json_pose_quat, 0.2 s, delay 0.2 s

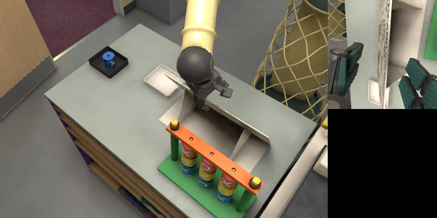R 866 -220 326, -41 8 -91, 83 -38 -41, 67. Camera 1402 -37 1045, -48 -32 -82, -52 85 -3
{"arm": {"position": [0.866, -0.220, 0.326], "rotation": [0.151, -0.817, -0.535, 0.153], "gripper": 0.067}}

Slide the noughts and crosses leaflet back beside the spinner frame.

{"arm": {"position": [0.859, -0.184, 0.387], "rotation": [0.041, -0.972, -0.214, 0.089], "gripper": 0.112}}
